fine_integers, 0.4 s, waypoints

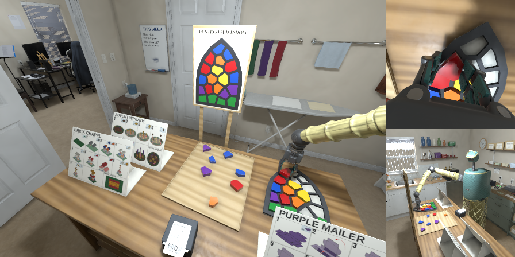R 771 -542 922, -1 1 -100, -57 -82 0, 51. Base. Head 0 33. Camera 140 -2 1626, 83 0 -55, 0 -100 0
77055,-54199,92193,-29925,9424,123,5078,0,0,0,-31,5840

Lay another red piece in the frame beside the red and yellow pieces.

77052,-54184,91358,-29934,9429,85,3939,-4,10,-2,-7,5845
